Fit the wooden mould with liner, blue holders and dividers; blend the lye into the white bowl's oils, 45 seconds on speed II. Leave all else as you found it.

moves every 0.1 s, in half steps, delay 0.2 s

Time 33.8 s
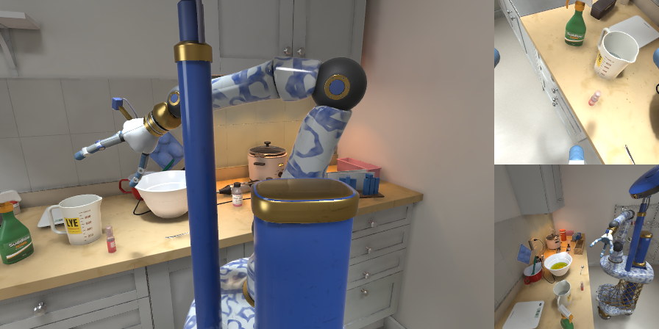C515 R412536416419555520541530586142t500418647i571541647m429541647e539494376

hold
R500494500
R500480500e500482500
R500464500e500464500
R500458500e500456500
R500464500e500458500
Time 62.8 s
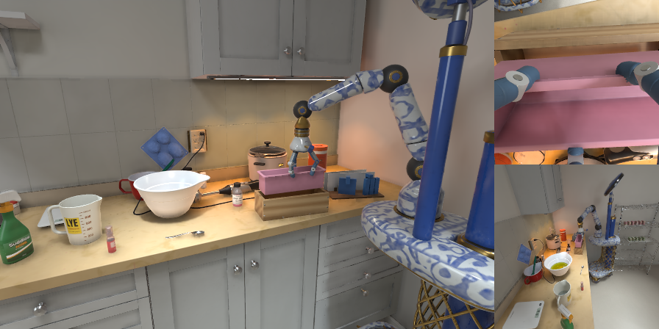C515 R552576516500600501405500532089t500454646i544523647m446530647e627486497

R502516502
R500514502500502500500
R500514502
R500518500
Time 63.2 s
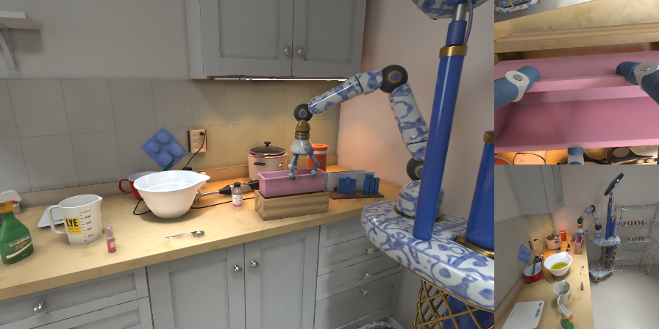C515 R553580517499600500406499533089t500454646i544523647m446530647e626487498

R502524498
R500530500
R500532500
R500534500
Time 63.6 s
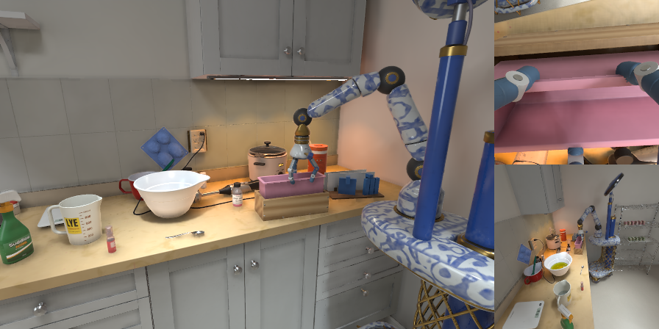C515 R553585517500600500406499533089t500454646i544523647m446530647e624488499

R500532498
R500530498
R500524500
R500512500
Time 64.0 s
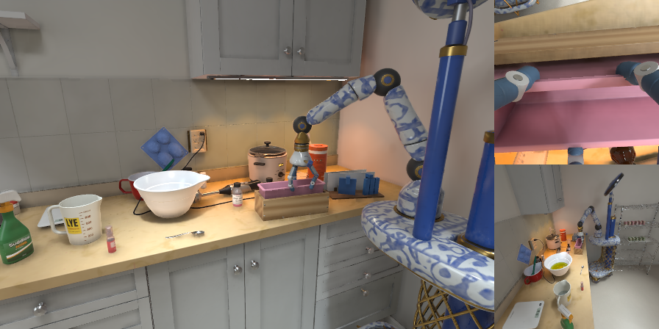C515 R553593517500600500406499534089t500454646i544523647m446530647e621489501

R502502500
hold
hold
R500498500500498500500i486496498m517494500
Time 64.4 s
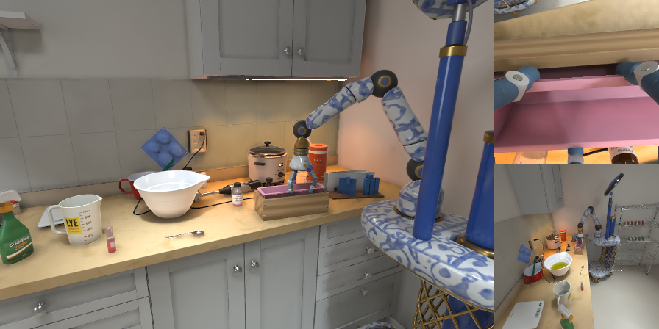C515 R553595517499600500406499533089t500454646i544523647m446530647e620490501

R500498500500496500500t500501500i495499500m506499501
R500498500500496500500t500499500i501500500m500501500
R500498498500496500500t500498500i501501500m499501500
R500498500500496502500t500497500i502501500m499502500
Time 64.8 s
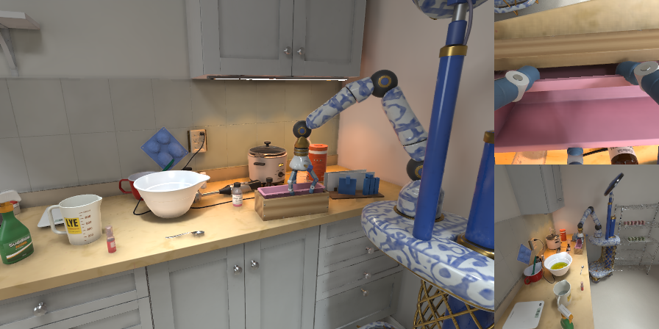C515 R553595517500600500405500532089t500454646i544523647m445529647e620490501

R500498500500496502500t500497500i501502500m499501500
R500498500500496500500t500492500i506505500m497503500
R500496500500496500500t500482500i511510500m490507500
R500498500500496500500t500477499i518514498m485511498
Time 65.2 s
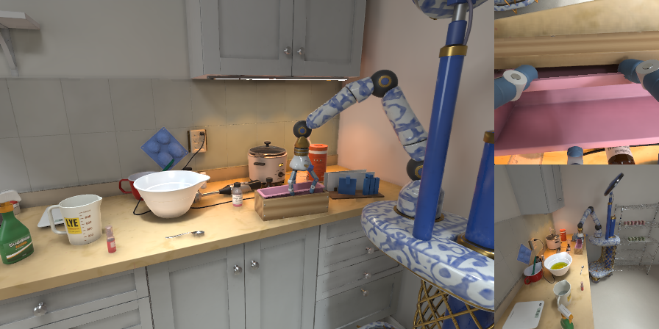C515 R553595517499600500404499529096t500451646i547524647m441532647e620490501

Rt500478499i515512499m489508499
R500498500500498500500t500489499i508506499m496503499
R500498500t500497500i501501500
Rt500502501m502499501
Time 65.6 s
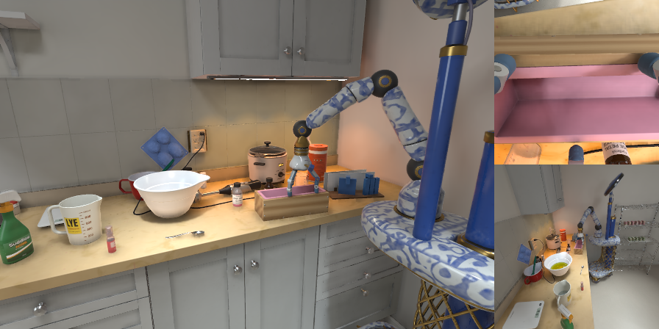C515 R553595517499600500404499527138t500426646i564537646m427542646e621490501

Rm502499500
Rm503498500
Rm504498500
Rm504498500
Rm504498500
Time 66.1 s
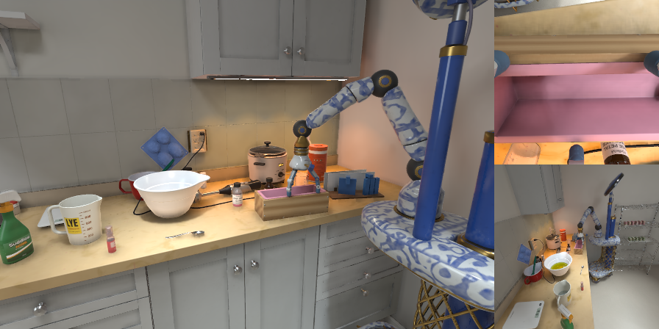C515 R553595517499600500404499527133t500427647i564537646m433538647e621490501

R500492500m504498500
R500480500
R500470500498500500500
R498464500494500499500
R494460501488500497500
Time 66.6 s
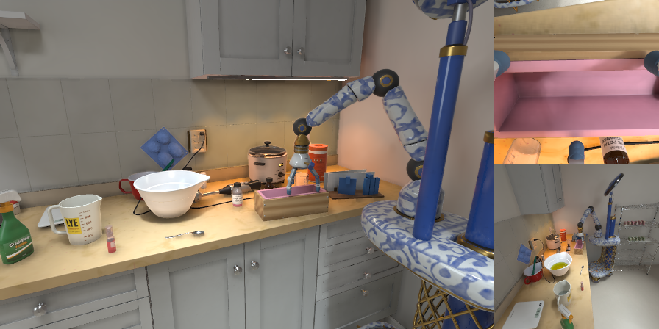C515 R553591517499600499404500527130t500427647i564537646m437536647e622489501

R490456500483500494500
R485454501479500493500
R481452502473500492500
R480452499469500491500
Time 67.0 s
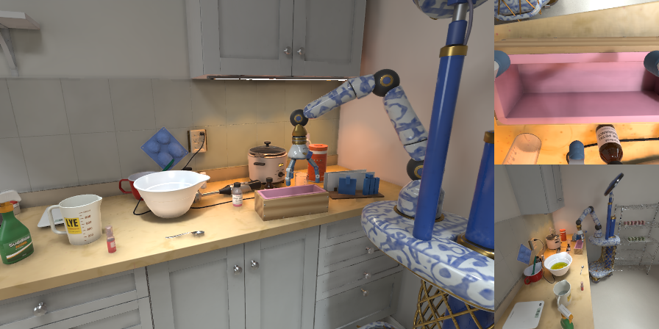C515 R551582517503599488404506526130t500427647i564537646m437536647e622490503

R480454499467500490500
R482458500471500493500
R485466501477500495500
R492478500485500494500
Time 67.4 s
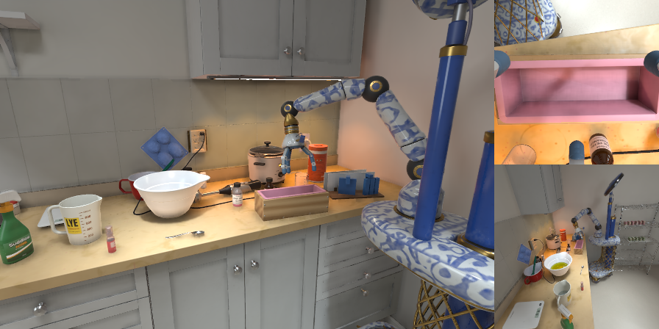C515 R546571516508594466404517524130t500427647i564537646m437536647e616496511

hold
R500498500
hold
hold
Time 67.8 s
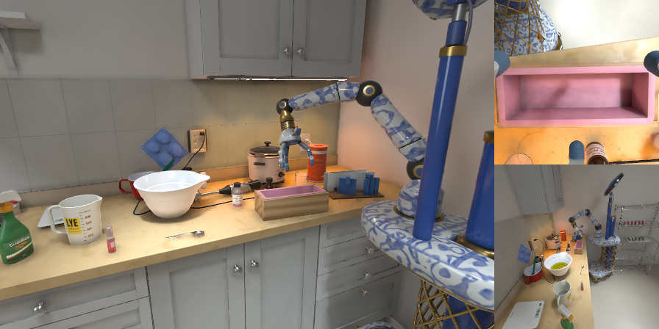C515 R545568516511591460405521522130t500427647i564537646m437536647e614499513

R506496510503512503500t500504500i495497501m504497500
R514492522507524506500t500510500m508495500
R520488527510530509500i495497500m504498500
R520486531512534509500t500501500i496498500m504498500
R520484531512534509500t500499500i497498500m503499500
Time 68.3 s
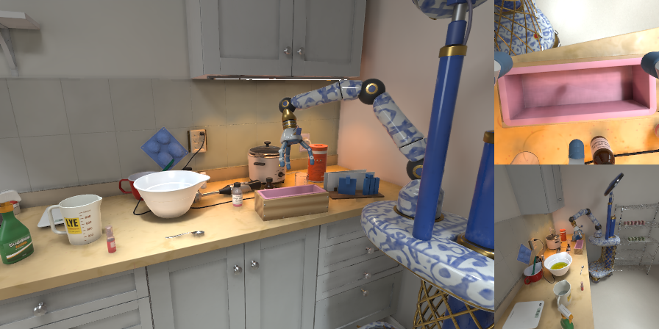C515 R547567519504593462408517534119t500433647i560535647m442533647e620494511

R521486534512536509500t500499500i497498500
R521486534512536509500t500502500
R521486534512536509500t500500499i499499500m501499500
R521486532513534507500t500504500i494496500m507496500
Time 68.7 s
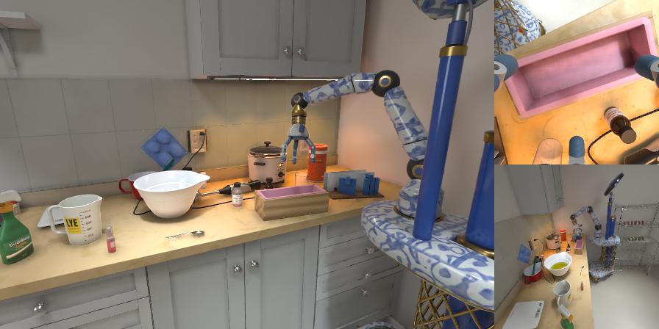C515 R551565526488595472419507558113t500434647i556532647m445532647e629488505

R521486532513534507500t500501500i499500500m500499500
R520486531514536509500t500504500i496498500m504498500
R520486531514536509500t500501500i502501500m497502500
R521486532512536509500
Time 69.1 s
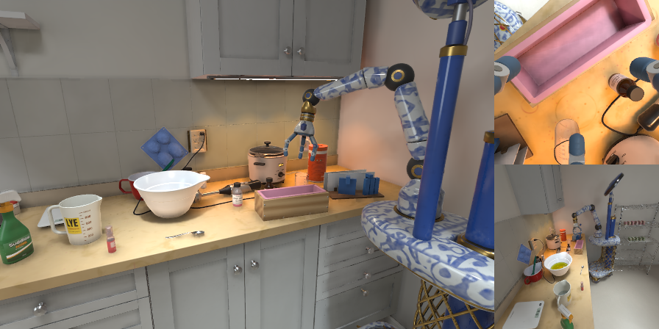C515 R555562534477596486437496578107t500437647i553530647m448530647e637483498

R521488534511536507500t500499500
R521490534509536506500
R521492532506536508500
R525492533505536507500
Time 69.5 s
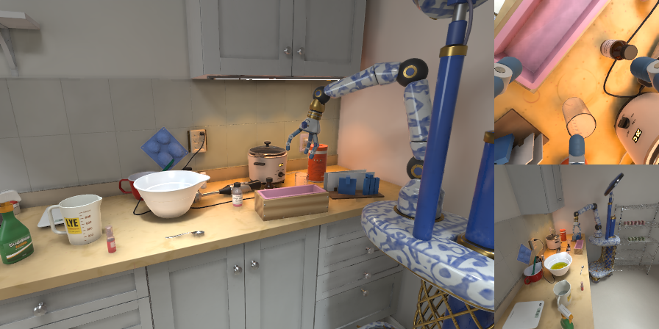C515 R559559541469595501461486591109t500437647i554531647m446531647e642481492

R525494533503536505500
R525496533501538504500
R527498535501538506500
R529498533499538506500
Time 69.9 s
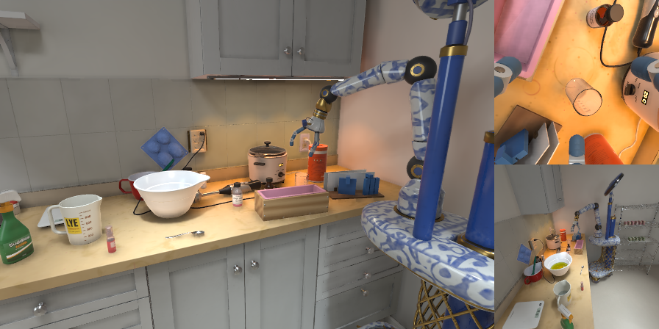C515 R564558548467593513488482598109t500437647i554531647m446531647e645480488

R530500531497538505500
R530500531497538505500
R532500532497538505500
R533500528496536507500
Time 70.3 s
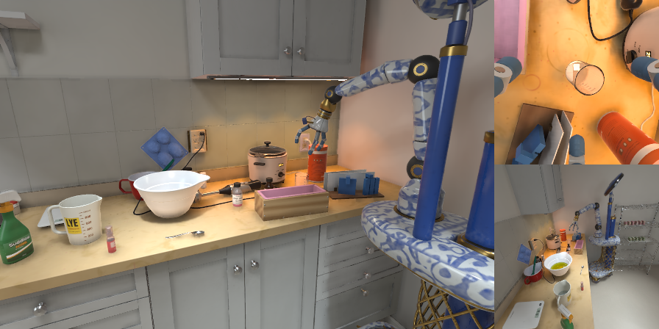C515 R571558556467592521517484597109t500437647i554531647m446531647e647480487

R535500527494538507500
R537500527495538505500
R535500525495538505500
R536500523495538505500
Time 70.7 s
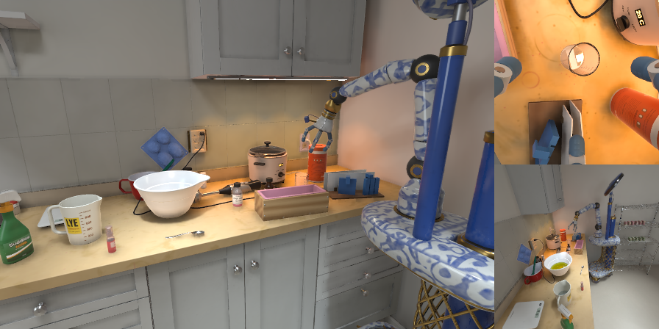C515 R578558562469591526545489589109t500437647i554531647m446531647e649480486

R538500521495538505500
R541500520495538505500
R542498516495536505500
R543500510495536505500
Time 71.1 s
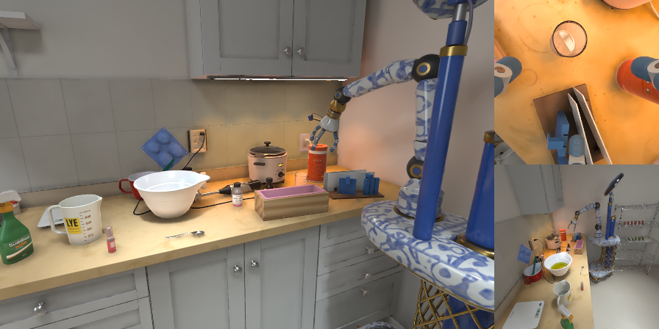C515 R586558567474592531568495573109t500437647i554531647m446531647e650479485

R544500506495538503500
R543500502494538501500
R544500498492538500500
R545500494492538500500
